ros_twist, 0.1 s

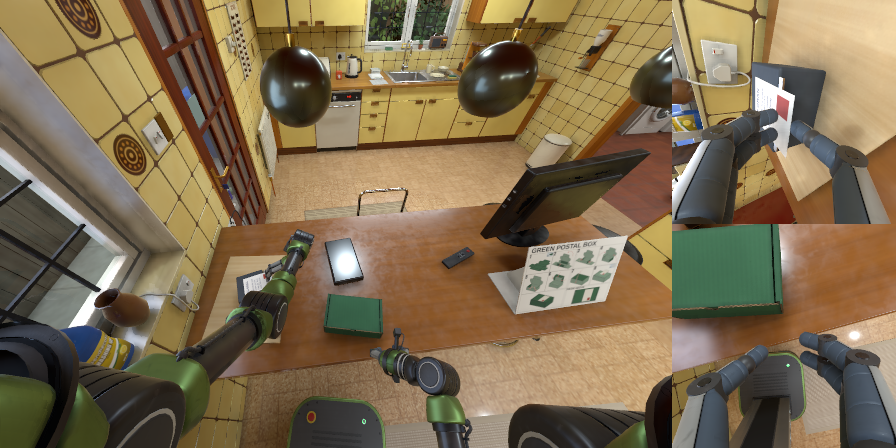R 310 -149 124, 43 0 -90, 0 -100 0, 33, tips 0 -26 145, 12 25 147, -12 25 147. L 567 308 91, -38 78 -50, 22 -45 -87, 12, tips 0 15 145, 12 -15 147, -12 -14 147. Base. Camera 112 5 939, 68 4 -74, 6 -100 0

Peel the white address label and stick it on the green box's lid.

right_twist: {linear: {x: 0.000, y: 0.000, z: 0.000}, angular: {x: 0.00, y: 0.00, z: 0.00}}
right_gripper: {position: 0.033}
right_thumb: {thumb_x: 0.000, thumb_y: 0.000, thumb_z: 0.000}
right_index: {index_x: 0.000, index_y: 0.000, index_z: 0.000}
right_middle: {middle_x: 0.000, middle_y: 0.000, middle_z: 0.000}
left_twist: {linear: {x: 0.000, y: 0.000, z: 0.000}, angular: {x: 0.00, y: 0.00, z: 0.00}}
left_gripper: {position: 0.003}
left_thumb: {thumb_x: 0.000, thumb_y: -0.015, thumb_z: 0.000}
left_index: {index_x: 0.000, index_y: 0.015, index_z: 0.000}
left_middle: {middle_x: 0.000, middle_y: 0.017, middle_z: 0.000}
cmd_vel: {linear: {x: 0.000, y: 0.000}, angular: {z: 0.00}}
